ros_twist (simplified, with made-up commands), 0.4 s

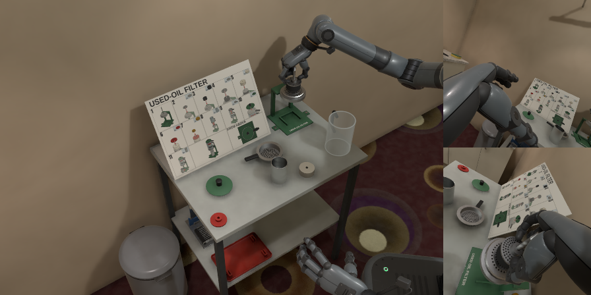R 575 -453 926, 0 5 -100, 92 39 2, 18, tips 17 21 108, 26 69 109, 6 43 69, -13 41 61. L 455 296 991, 23 -92 -31, -92 -10 -38, 96, tips 17 13 122, 29 -106 123, 6 -107 125, -18 -107 121. Base. Camera 558 924 1978, 15 -69 -71, -99 -16 -6

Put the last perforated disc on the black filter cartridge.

right_twist: {linear: {x: -0.001, y: -0.004, z: 0.068}, angular: {x: 0.00, y: 0.00, z: 0.00}}
right_gripper: {position: 0.020}
right_thumb: {thumb_x: 0.001, thumb_y: 0.002, thumb_z: -0.001}
right_index: {index_x: 0.000, index_y: 0.000, index_z: 0.000}
right_middle: {middle_x: 0.000, middle_y: 0.001, middle_z: 0.006}
right_ring: {ring_x: 0.000, ring_y: -0.002, ring_z: 0.009}
left_twist: {linear: {x: 0.000, y: 0.000, z: 0.000}, angular: {x: 0.00, y: 0.00, z: 0.00}}
left_gripper: {position: 0.096}
left_thumb: {thumb_x: 0.000, thumb_y: 0.000, thumb_z: 0.000}
left_index: {index_x: 0.000, index_y: 0.000, index_z: 0.000}
left_middle: {middle_x: 0.000, middle_y: 0.000, middle_z: 0.000}
left_ring: {ring_x: 0.000, ring_y: 0.000, ring_z: 0.000}
cmd_vel: {linear: {x: 0.000, y: 0.000}, angular: {z: 0.000}}
